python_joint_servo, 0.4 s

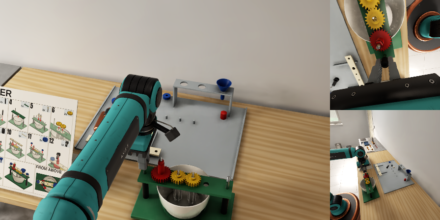R joints -4 -17 110 0 87 -92, 481 26 1016, 0 0 -100, -99 -10 0, 17. Base. Camera -219 -282 1801, 74 26 -62, 33 -94 0
arm.servo_j([-0.061, -0.299, 1.918, -0.001, 1.517, -1.610])
arm.gripper.move(0.017)
base.move(0.000, 0.000, 0.000)

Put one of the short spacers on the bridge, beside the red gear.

arm.servo_j([-0.061, -0.298, 1.936, -0.001, 1.501, -1.611])
arm.gripper.move(0.013)
